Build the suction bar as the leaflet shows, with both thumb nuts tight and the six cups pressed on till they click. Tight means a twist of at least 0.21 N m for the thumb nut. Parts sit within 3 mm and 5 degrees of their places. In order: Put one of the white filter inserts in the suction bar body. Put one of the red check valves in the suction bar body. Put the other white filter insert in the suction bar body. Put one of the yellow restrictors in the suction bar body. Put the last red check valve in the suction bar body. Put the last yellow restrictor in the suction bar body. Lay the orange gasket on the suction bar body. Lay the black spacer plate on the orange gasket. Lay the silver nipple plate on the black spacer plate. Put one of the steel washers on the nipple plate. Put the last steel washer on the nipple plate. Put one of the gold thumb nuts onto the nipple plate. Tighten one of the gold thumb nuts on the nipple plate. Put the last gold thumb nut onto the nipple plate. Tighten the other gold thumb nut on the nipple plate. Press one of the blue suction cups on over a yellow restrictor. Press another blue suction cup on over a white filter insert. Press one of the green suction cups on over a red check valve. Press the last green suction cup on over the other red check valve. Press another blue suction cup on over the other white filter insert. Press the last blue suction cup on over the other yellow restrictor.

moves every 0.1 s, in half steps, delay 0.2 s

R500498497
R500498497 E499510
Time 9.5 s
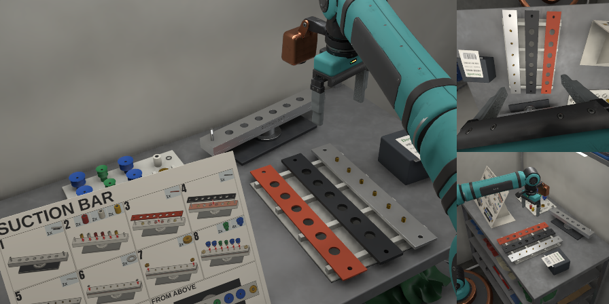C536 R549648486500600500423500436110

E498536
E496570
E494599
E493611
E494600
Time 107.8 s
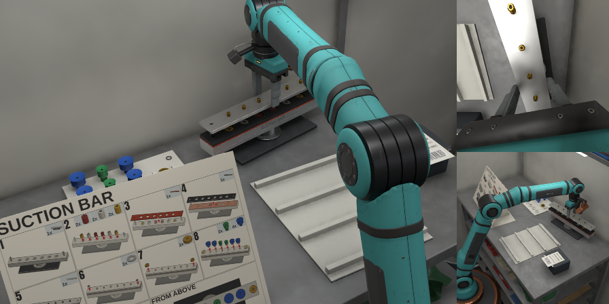C536 R518684559500600500439500579056

hold
R500496497
R500502497
R500506497
R500508497
R500508497
R500508497
R500510497
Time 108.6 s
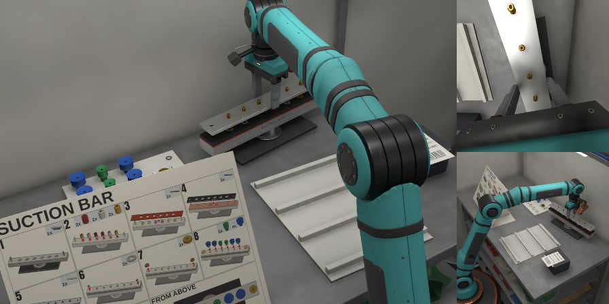C536 R518685559500600500439500579056

R500510497
R500508497
R500508497
R500508497
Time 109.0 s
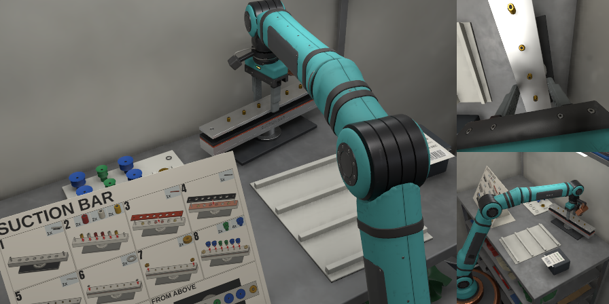C536 R518688559500600500439500579056

R500508497
R500506497
hold
hold
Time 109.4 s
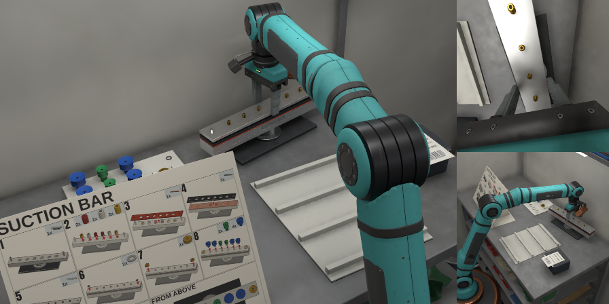C536 R518690559500600500439500579056

hold
R501498498500500497512
hold
hold
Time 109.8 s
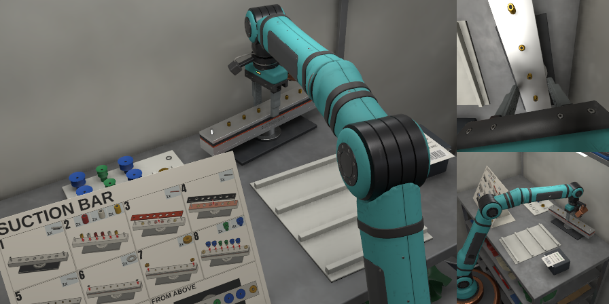C536 R518691559500600500439500579057

R500500497500500500500
hold
hold
hold
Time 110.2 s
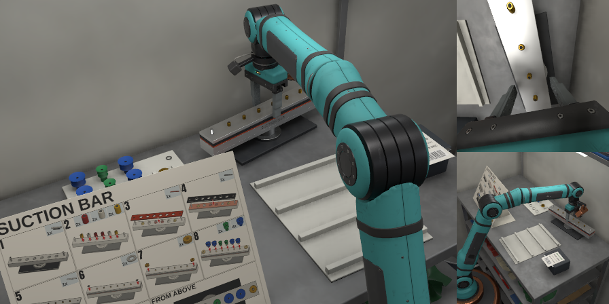C536 R518691559501600500439501579068

R500468497
R494442495
R471424488
R440430476
R404454464500502500500
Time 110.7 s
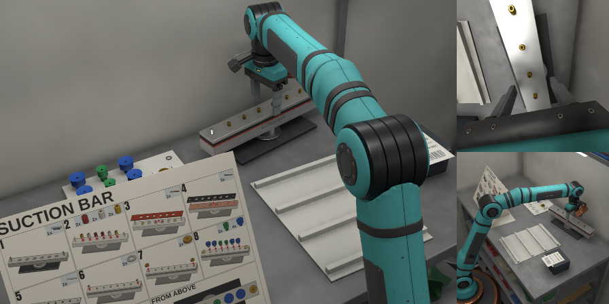C536 R517686559500600500439500579068

R379480454500502500460
R364500448500502500460
R359512448502500501461
R359522448
